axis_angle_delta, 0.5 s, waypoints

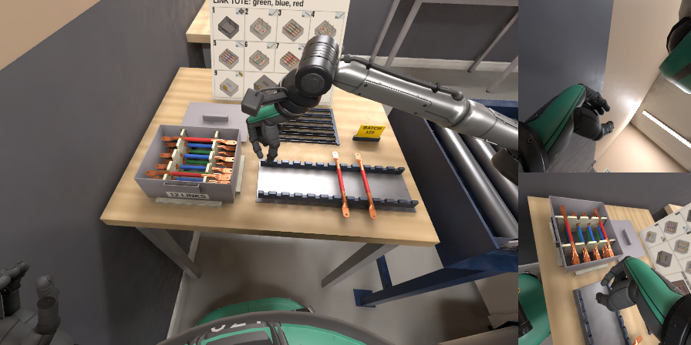R 421 -83 114, -26 -3 -97, 84 50 -24, 7, tips 15 32 125, 16 63 126, 6 44 74, -10 40 66, -22 39 59. L 205 245 193, 65 -45 61, -16 -87 -46, 21, tips 15 -29 124, 21 -64 126, 4 -65 125, -12 -65 122, -28 -67 110. Base. Head -10 49. Camera 114 -13 481, 58 -11 -81, -17 -99 1

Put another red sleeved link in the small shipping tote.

right position: -2.3 -13.2 -2.2; rotation: 0.16 -0.26 0.95 33.5; gripper: 0.6; thumb: 0.0 0.0 0.0; index: -0.1 -0.1 0.0; middle: 0.0 0.0 0.0; ring: 0.0 0.0 0.0; little: 0.0 0.0 0.0
left thumb: 0.0 0.0 0.0; little: 0.0 0.0 0.0
